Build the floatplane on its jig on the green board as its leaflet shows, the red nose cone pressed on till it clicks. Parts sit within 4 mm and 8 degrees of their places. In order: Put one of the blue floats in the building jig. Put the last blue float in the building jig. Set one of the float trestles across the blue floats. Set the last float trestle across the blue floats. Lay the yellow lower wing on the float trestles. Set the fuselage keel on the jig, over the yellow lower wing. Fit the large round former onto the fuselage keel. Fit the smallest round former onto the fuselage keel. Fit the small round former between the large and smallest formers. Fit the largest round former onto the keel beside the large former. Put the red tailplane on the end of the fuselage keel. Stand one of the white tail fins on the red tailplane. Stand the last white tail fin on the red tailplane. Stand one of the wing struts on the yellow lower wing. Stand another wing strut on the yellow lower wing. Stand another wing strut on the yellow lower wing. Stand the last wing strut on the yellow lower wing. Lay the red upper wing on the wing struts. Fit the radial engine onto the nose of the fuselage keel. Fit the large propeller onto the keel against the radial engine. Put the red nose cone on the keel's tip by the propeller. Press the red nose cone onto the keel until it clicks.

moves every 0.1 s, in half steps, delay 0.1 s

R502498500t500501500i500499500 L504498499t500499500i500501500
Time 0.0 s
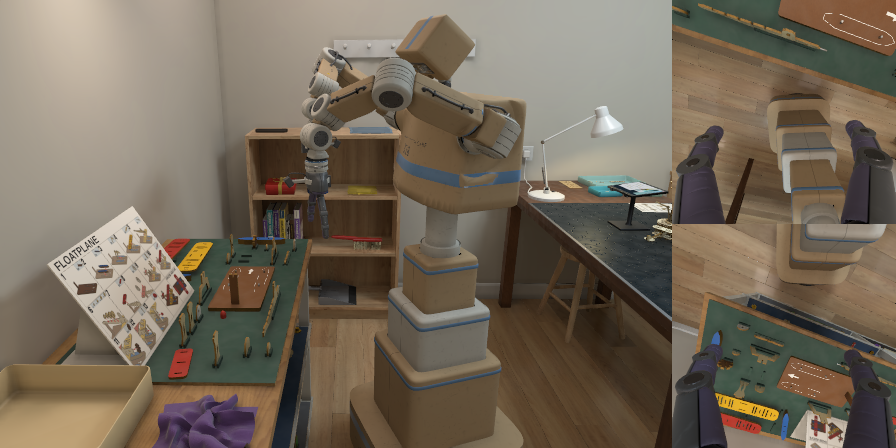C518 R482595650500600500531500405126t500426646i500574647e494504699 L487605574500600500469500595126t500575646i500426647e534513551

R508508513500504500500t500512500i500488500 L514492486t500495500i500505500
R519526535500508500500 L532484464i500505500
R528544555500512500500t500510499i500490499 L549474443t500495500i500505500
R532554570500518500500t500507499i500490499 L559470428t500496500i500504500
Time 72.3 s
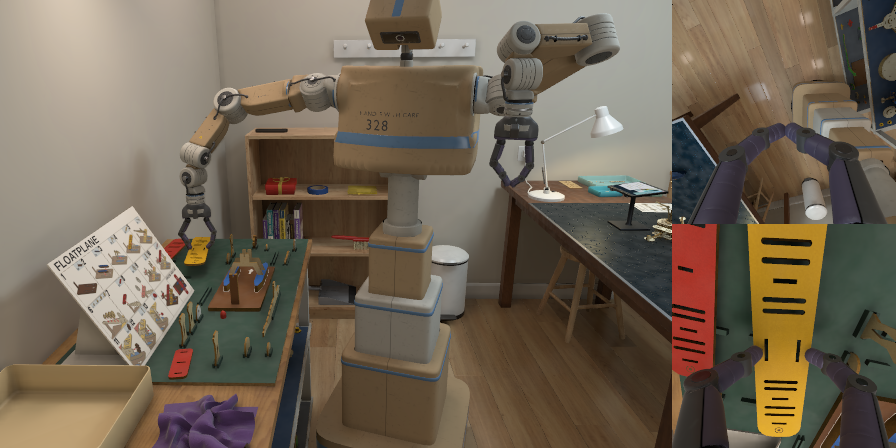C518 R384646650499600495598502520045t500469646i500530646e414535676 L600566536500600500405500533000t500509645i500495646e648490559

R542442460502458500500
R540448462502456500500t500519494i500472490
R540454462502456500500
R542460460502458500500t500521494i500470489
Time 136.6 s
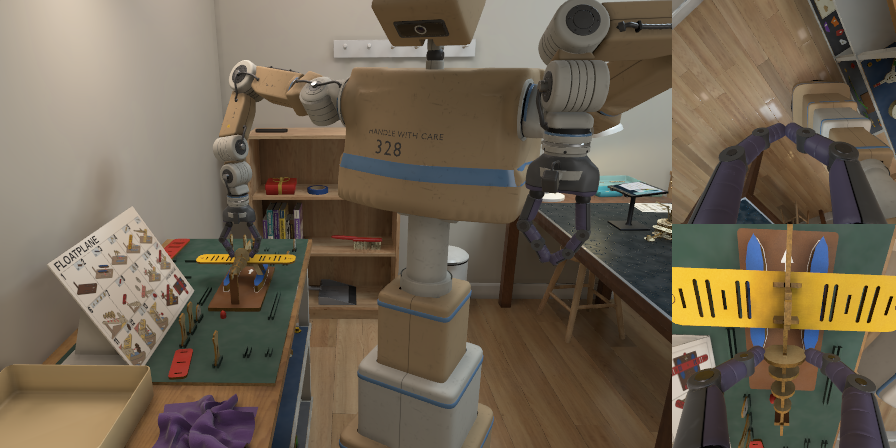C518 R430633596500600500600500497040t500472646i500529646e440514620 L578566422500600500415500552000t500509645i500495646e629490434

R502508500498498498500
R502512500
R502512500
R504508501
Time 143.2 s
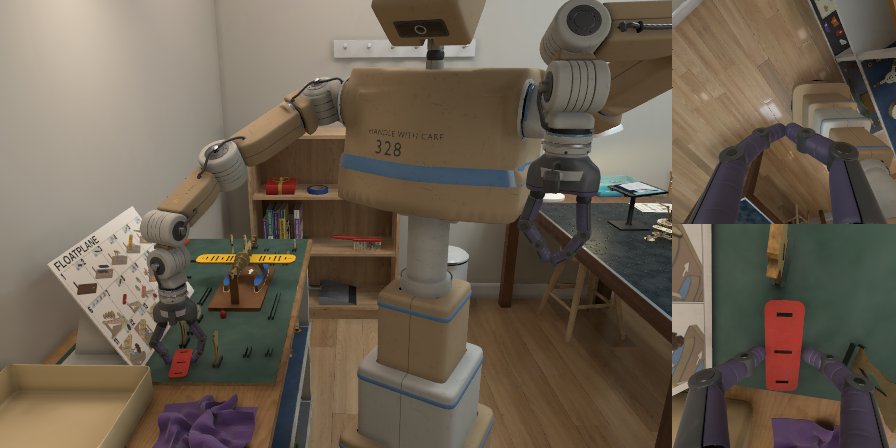C518 R412657498500600500599500514039t500472646i500528646e437556534 L579566422500600500415500552000t500509645i500495646e630490434

Rt500505500i500496500
Rt500505500i500496500
Rt500505500i500496500
Rt500505500i500496500
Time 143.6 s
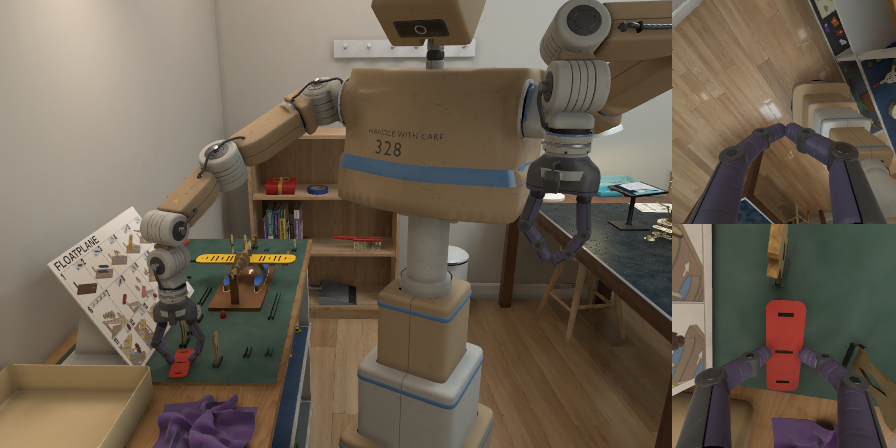C518 R412657498500600500599500514027t500479646i500523646e437555534 L579566422500600500415500552000t500509645i500495646e630490434

Rt500505500i500495500
Rt500505500
Rt500501500i500499500
Rt500512495i500482493
Rt500523488i500466482
Rt500531482i500456473
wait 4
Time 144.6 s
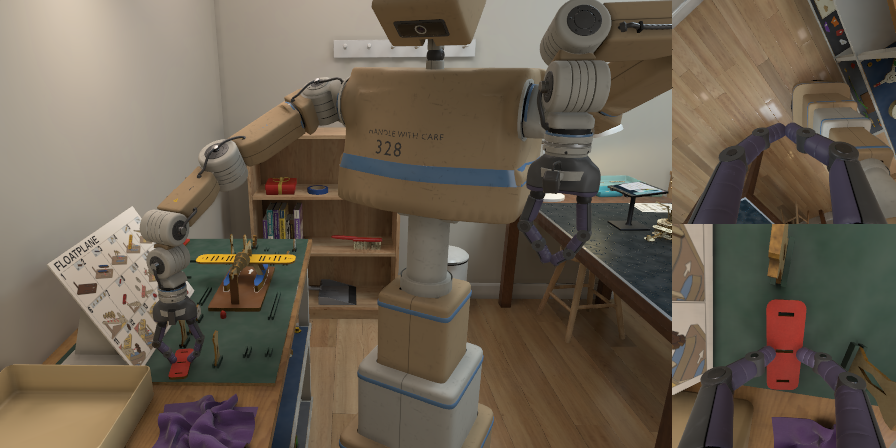C518 R412657498500600500599500514022t500483646i500521647e437555534 L579566422500600500415500552000t500509645i500495646e630490434

R503488505
R505474505500496500500
R512446504500484500500
R519424507498470500500
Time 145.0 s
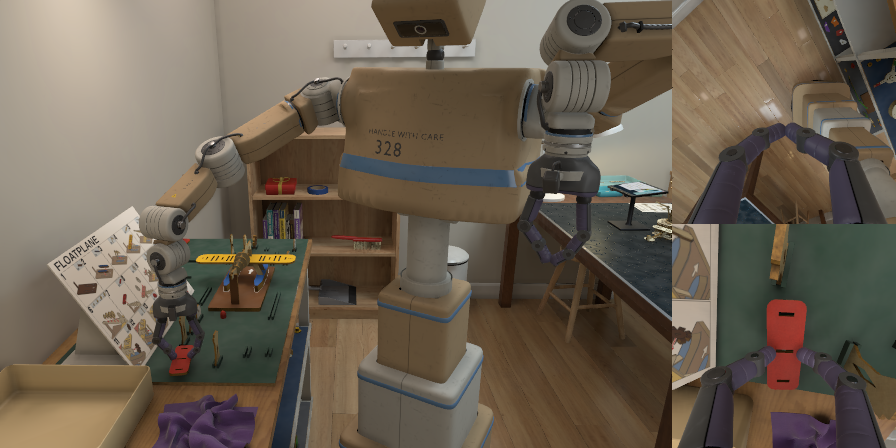C518 R412654498500600500599500516022t500483646i500521647e435554536 L579566422500600500415500552000t500509645i500495646e630490434

R527412520498458500500
R537412538500448500500
R537428562502444498500
R534444584502438498500
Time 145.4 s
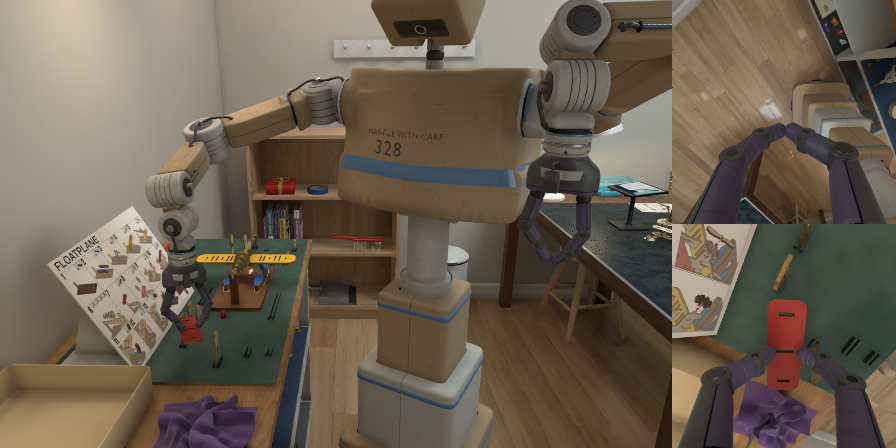C518 R418636503499600499588501547022t500483646i500521647e425544549 L579566422500600500415500552000t500509645i500495646e630490434

R527462599500436498500
R522476609500434498500
R516484610502436498500
R514486609502438498500
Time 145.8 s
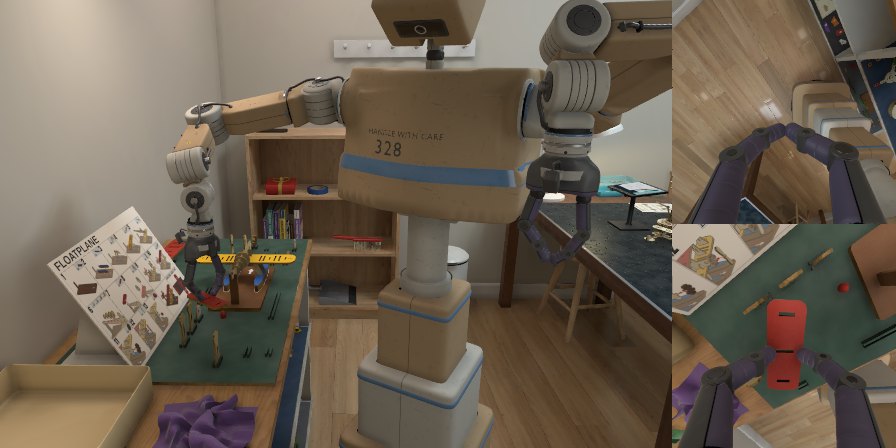C518 R423629524499600499556501583022t500483646i500521647e421537570 L579566422500600500415500552000t500509645i500495646e630490434

R514484607500440498500
R516482606500444498500
R520486606500452500500
R523492605500462500500
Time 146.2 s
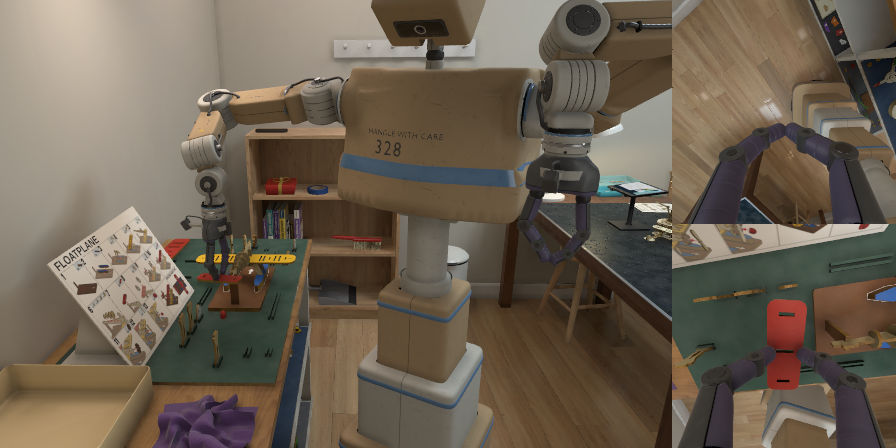C518 R426626547500600499516501599022t500483646i500521647e423531592 L578566422500600500415500552000t500509645i500495646e630490434

R523496590500478498500
R519500574
R512500544
hold
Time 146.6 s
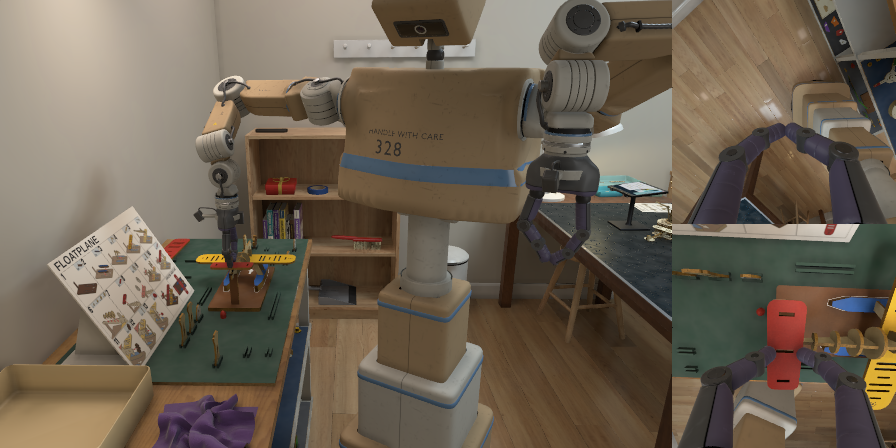C518 R429626565500600499502501600022t500483646i500521647e430524608 L578566422500600500415500552000t500509645i500495646e630490434

R502498502
hold
R502498500
R502508498502500502500
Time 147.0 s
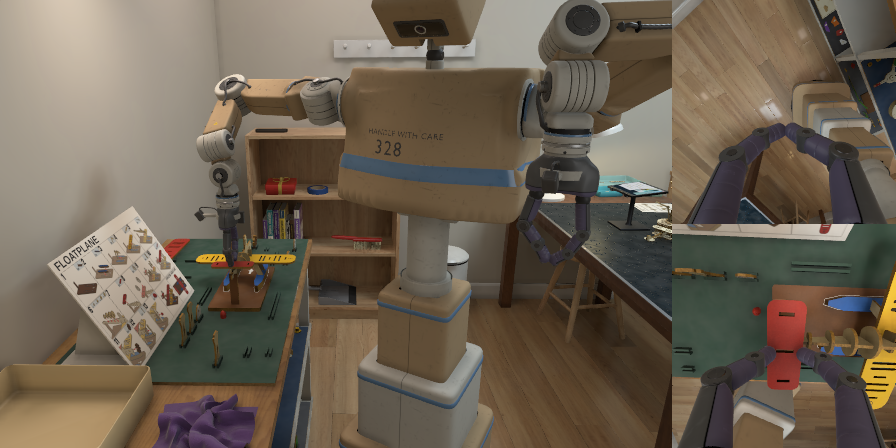C518 R429626566500600499502501600022t500483646i500521647e431523610 L578566422500600500415500552000t500509645i500495646e629490434

R501516494504500503500
R501510494
hold
hold
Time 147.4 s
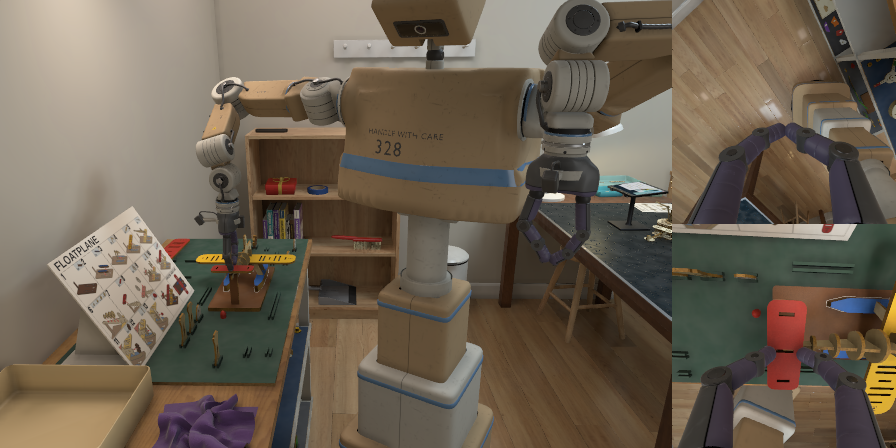C518 R429629565500600501503499600022t500483646i500521647e430525607 L578566422500600500415500552000t500509645i500495646e630490434

hold
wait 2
R502498500
hold
R502498498
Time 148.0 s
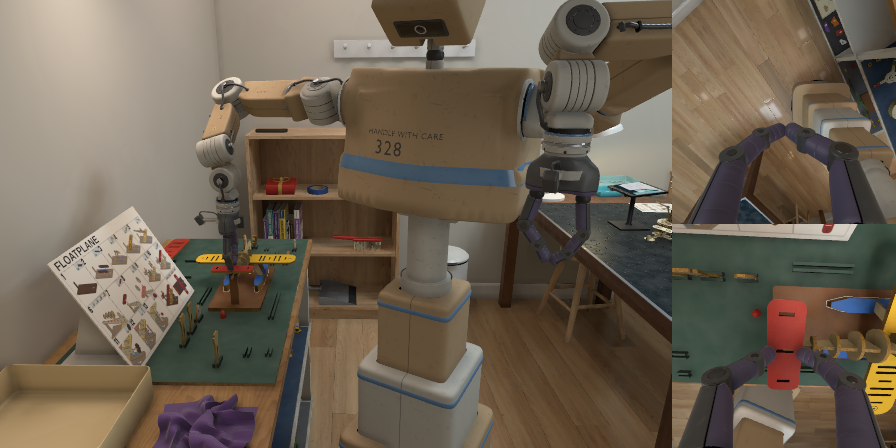C518 R429629565499600501502499600022t500483646i500521647e430525607 L578566422500600500415500552000t500509645i500495646e630490434

hold
hold
hold
R503502505500498500500
R503506507
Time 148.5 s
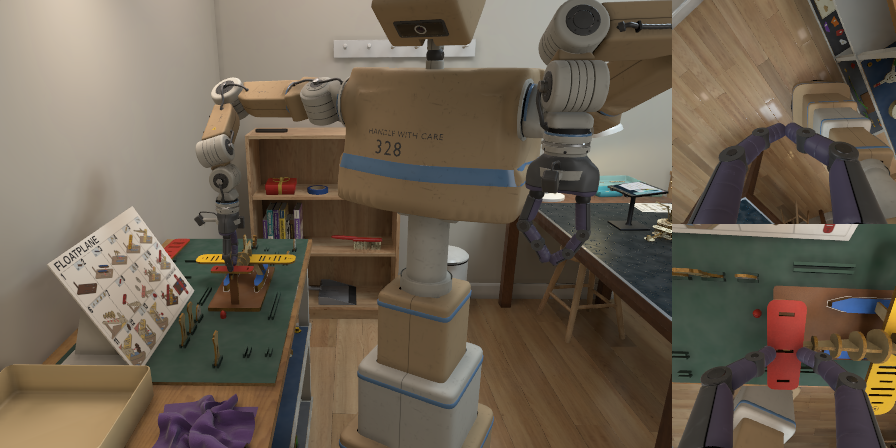C518 R429629565499600501502499600022t500483646i500521647e430525607 L578566422500600500415500552000t500509645i500495646e630490434

hold
R502498500
hold
hold
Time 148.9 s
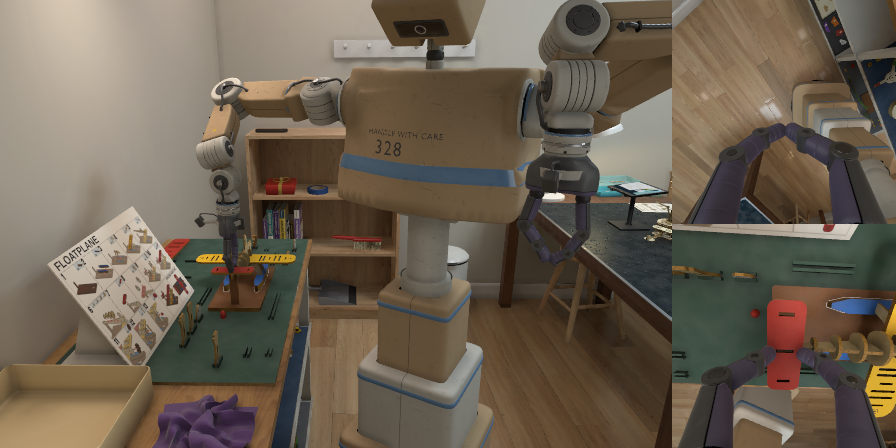C518 R429630565500600501502499600022t500483646i500521647e429525607 L578566422500600500415500552000t500509645i500495646e630490434

hold
Rt500527485i500459476
R502498500t500514493i500474488
Rt500497499i500495498
Rt500491500i500504499
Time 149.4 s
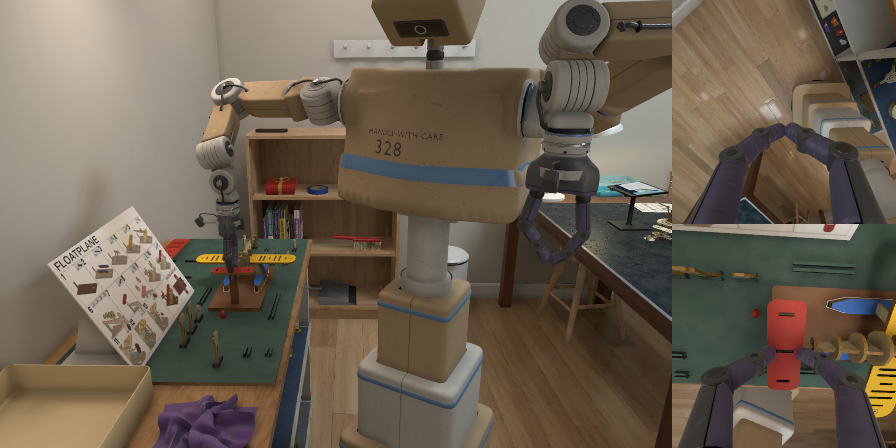C518 R429630565500600501502499600022t500483646i500521647e429525607 L578566422500600500415500552000t500509645i500495646e630490434

Rt500491501i500505500
Rt500493501i500507501
Rt500498500i500503500
hold
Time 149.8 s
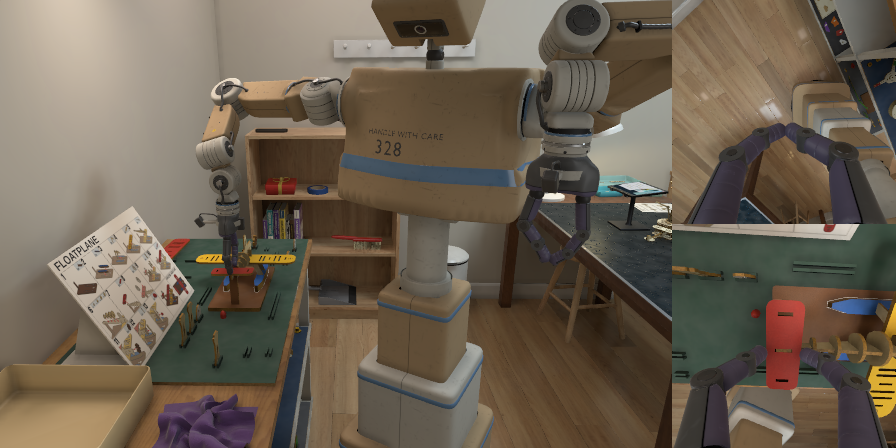C518 R429630565500600501502499600035t500474646i500525647e429525607 L578566422500600500415500552000t500509645i500495646e630490434

R502492500t500501500
R502486500
R504484501
hold
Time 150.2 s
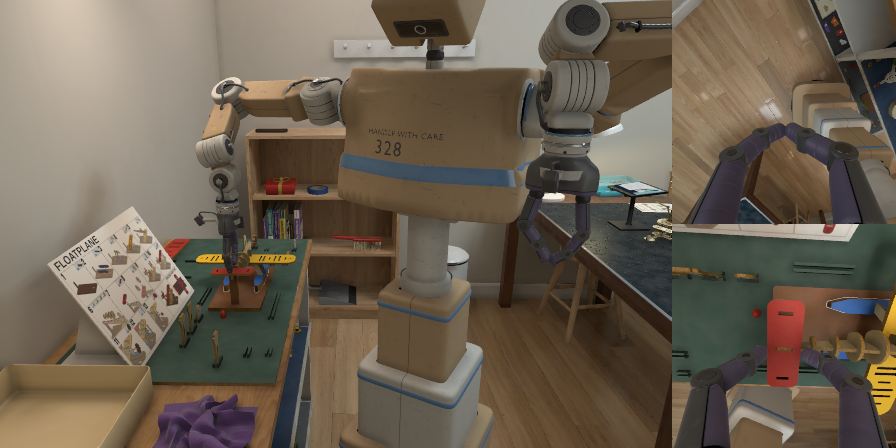C518 R429629565500600501502499600035t500474646i500525646e430525607 L578566422500600500415500552000t500509645i500495646e630490434

hold
hold
R486496484500520500500t500505500i500496500
R473496468500540500500
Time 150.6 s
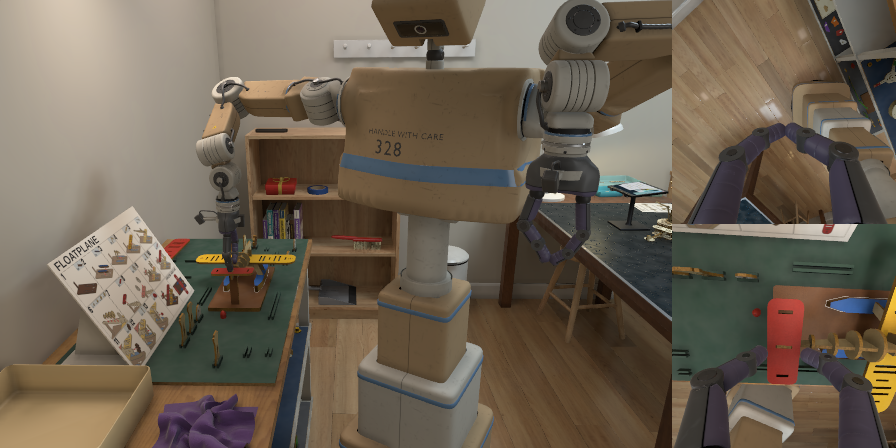C518 R429628565500600501503499600034t500475646i500525646e430524607 L578566422500600500415500552000t500509645i500495646e630490434

R469496463500554500500t500505500i500496500
R469496461500562502500t500504500i500496500
R471498463500564502500t500503500i500496500
R473502468500566500500i500496500
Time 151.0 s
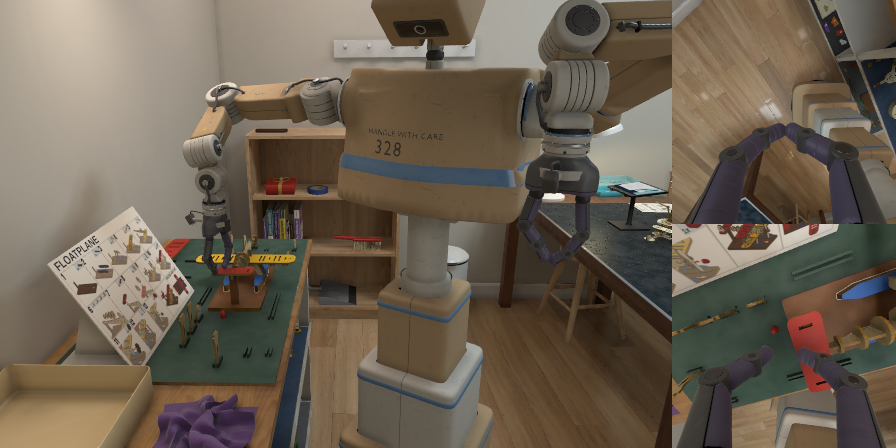C518 R422628556500600501544500590023t500481646i500520646e427527601 L578566422500600500415500552000t500509645i500495646e630490434

R476512474500564500500t500506498i500493498
R475522480500564502500t500501500i500498500e487512468
R475528488500564502500t500505498i500494498
R475534492500566502500t500497501i500502501
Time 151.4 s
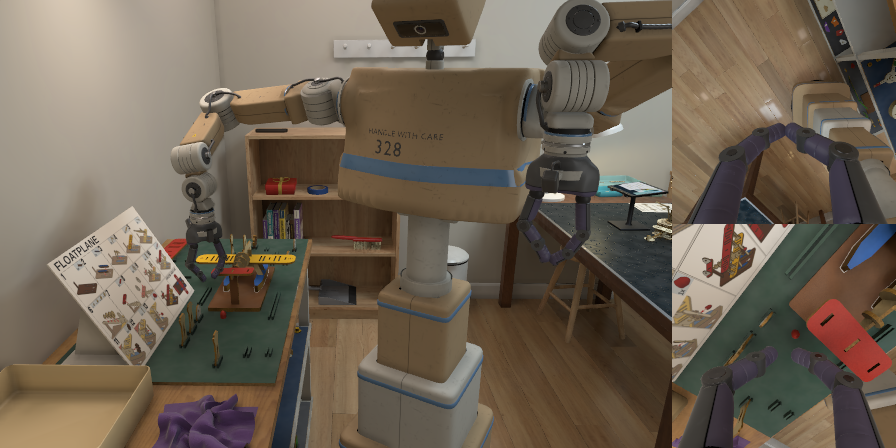C518 R416632551500600500581500558014t500485645i500515645e424531595 L578566422500600500415500552000t500509645i500495646e630490434

R476540496500566502500
R475542494498562502500
R475540492498554502500
R477536492500546502500
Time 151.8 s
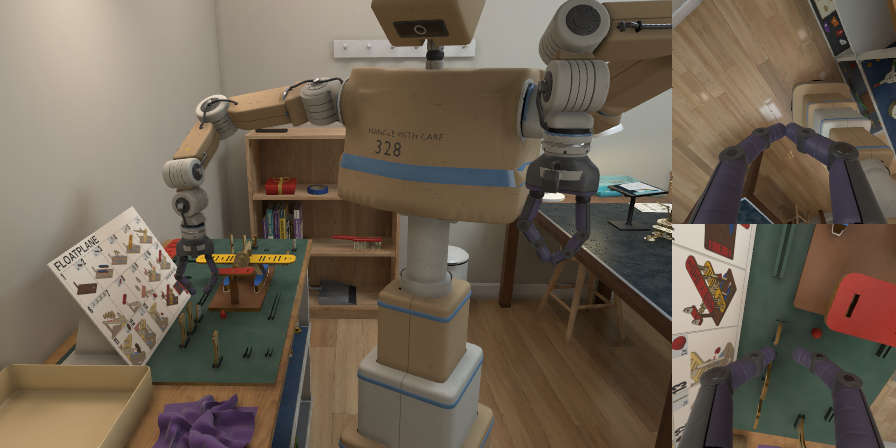C518 R410641549500600500599500514018t500483646i500517646e423535589 L578566422500600500415500552000t500509645i500495646e630490434

R488518496500526500500
hold
hold
R504496501500500502500
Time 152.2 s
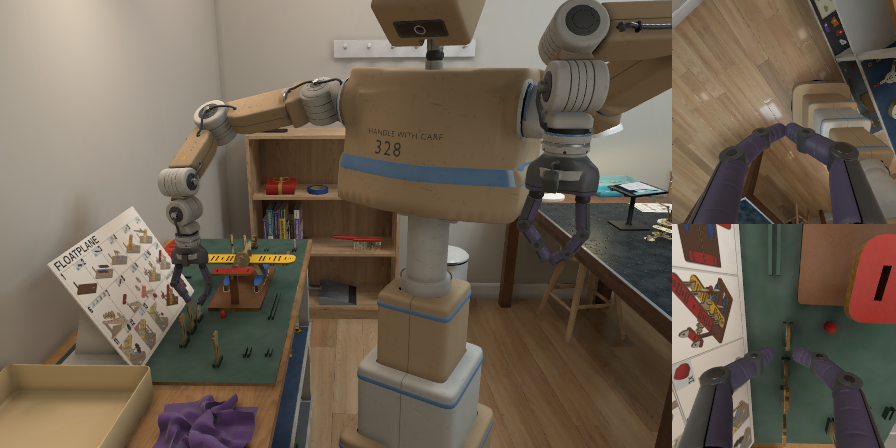C518 R407645548501600500600499498018t500482646i500517646e423538585 L578566422500600500415500552000t500509645i500495646e630490434

hold
hold
R503510505
R507524507
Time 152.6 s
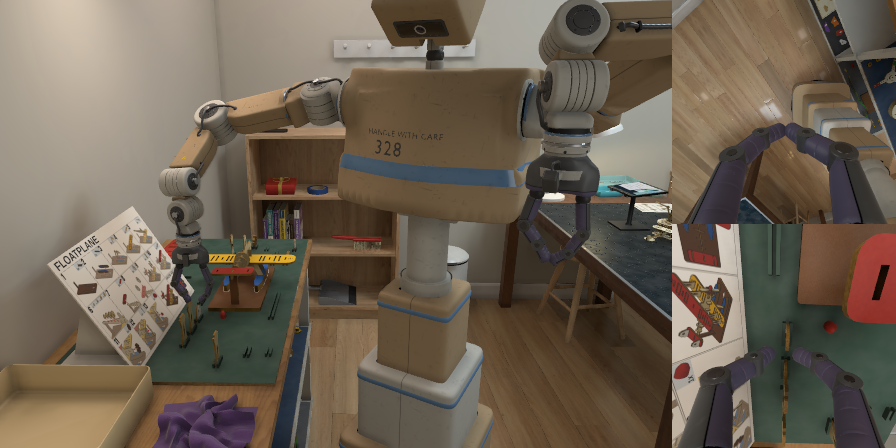C518 R407645548500600500600500498018t500482646i500517646e423538585 L578566422500600500415500552000t500509645i500495646e630490434

R507528505
R504526503
R502516500
hold
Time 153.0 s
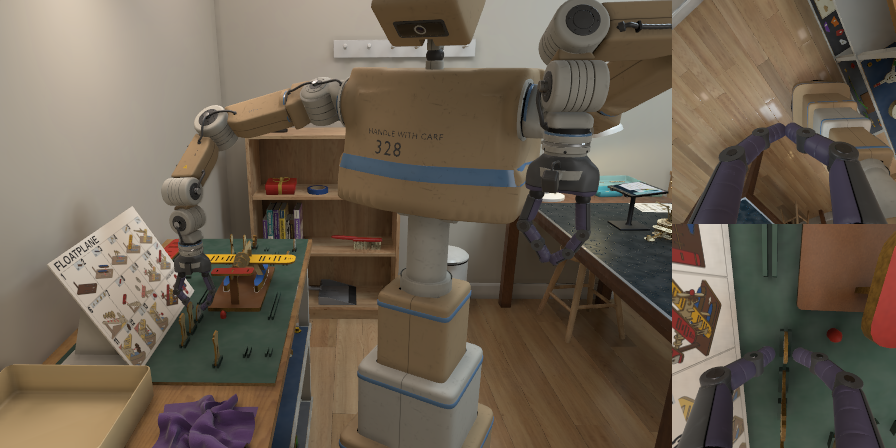C518 R408652549500600500600500498018t500482646i500517646e423541584 L578566422500600500415500552000t500509645i500495646e630490434

hold
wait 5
Rt500505500i500496500
R504494503
Rt500505500i500496500
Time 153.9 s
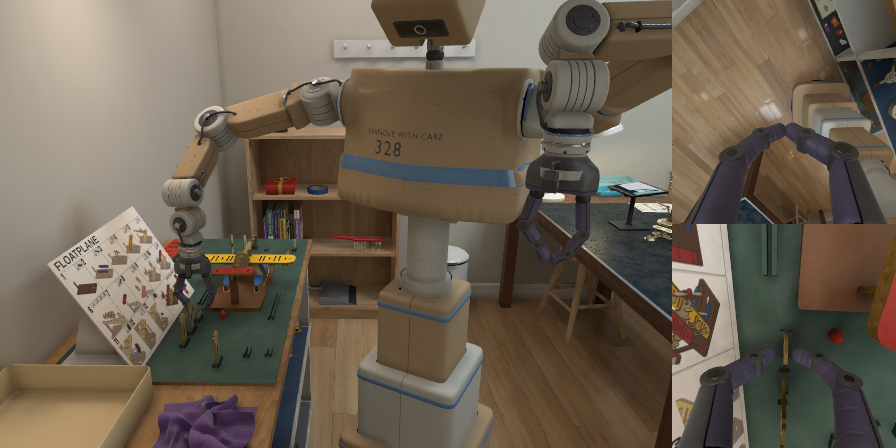C518 R408652549500600500600500498017t500483646i500516646e423542583 L578566422500600500415500552000t500509645i500495646e630490434

R502496500t500505500i500496500
Rt500505500i500496500
Rt500505500i500496500
Rt500505500i500496500
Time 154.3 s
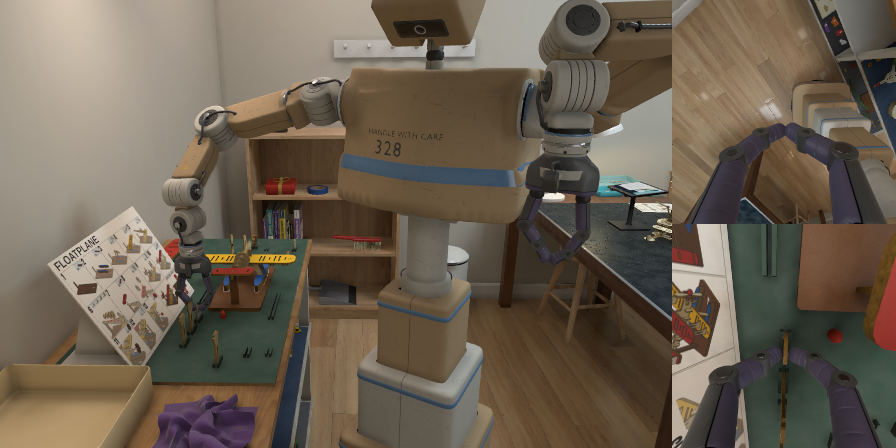C518 R408652549500600500600500498005t500490646i500511646e423541584 L578566422500600500415500552000t500509645i500495646e630490434

Rt500501500i500499500
Rt500511494i500483492
Rt500522487i500468480
Rt500528480i500459469
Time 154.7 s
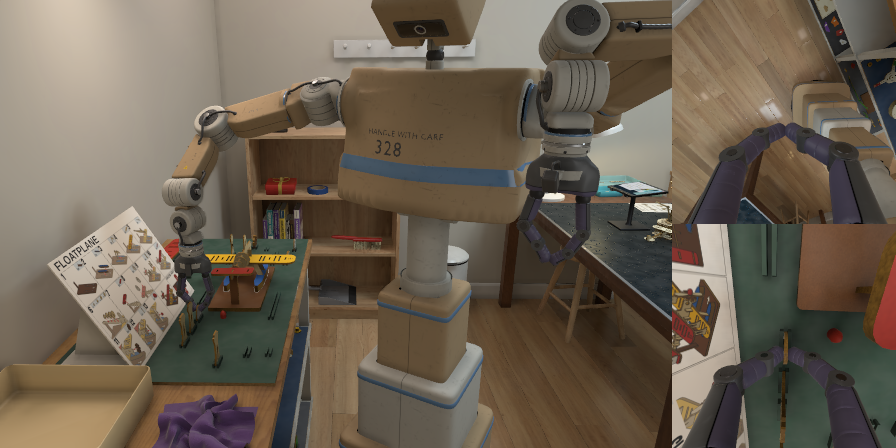C518 R408652549500600500600500498000t500493646i500510646e423541584 L578566422500600500415500552000t500509645i500495646e630490434

Rt500527481i500460470
R502490500t500527482
R502476500
R501456504
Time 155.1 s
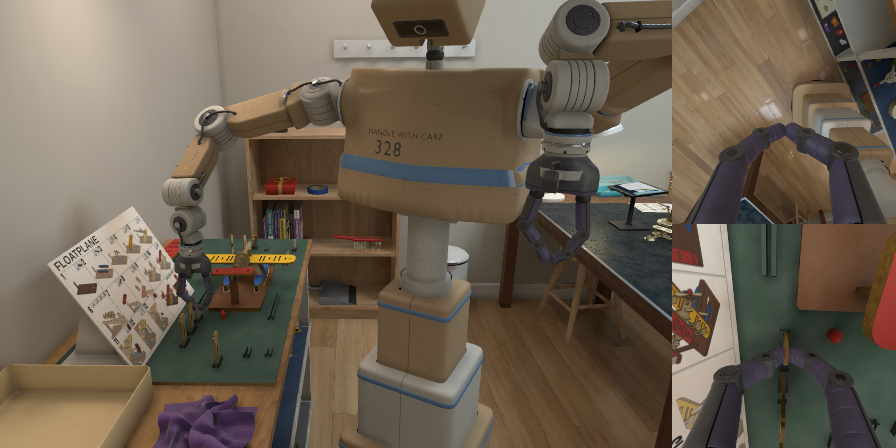C518 R408651549500600500600500498000t500495645i500509645e423541584 L578566422500600500415500552000t500509645i500495646e630490434

R501434508500498498500
R504416517499500494500
R508404528499500492500
R520408539500500488500
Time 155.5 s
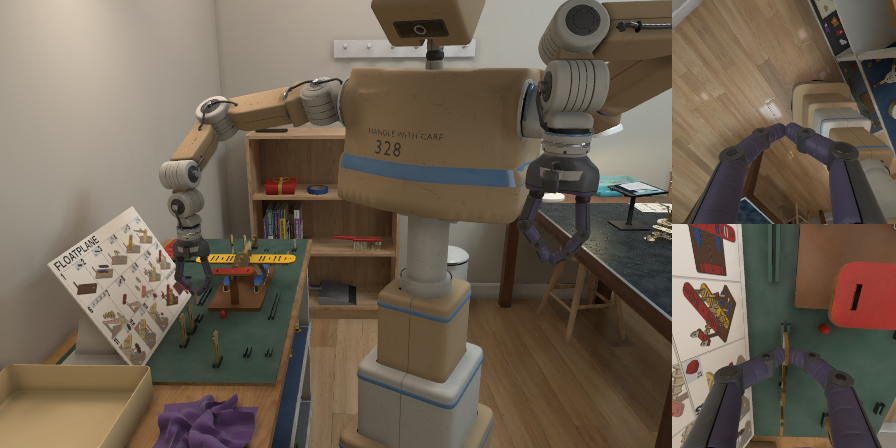C518 R408639551501600500600499498000t500495645i500509645e423534590 L578566422500600500415500552000t500509645i500495646e630490434

R535422552500500486500
R540446555500500488500
R541470551501500490500
R533488537
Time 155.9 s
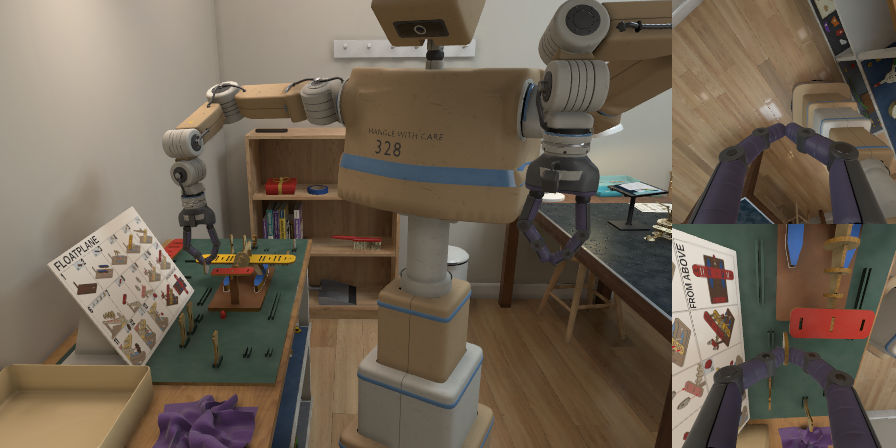C518 R414623561509600499600491498000t500495645i500509645e428526603 L578566422500600500415500552000t500509645i500495646e630490434

hold
R507496505
R504498501
hold
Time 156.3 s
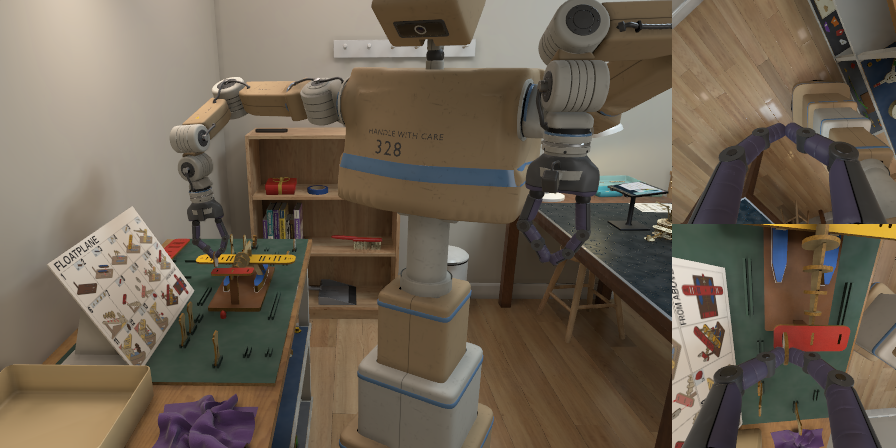C518 R418621566511599500599489498000t500495645i500509645e430524607 L578566422500600500415500552000t500509645i500495646e630490434

R502500500500500498500
R502506500
R502510500500502498500
R502510500
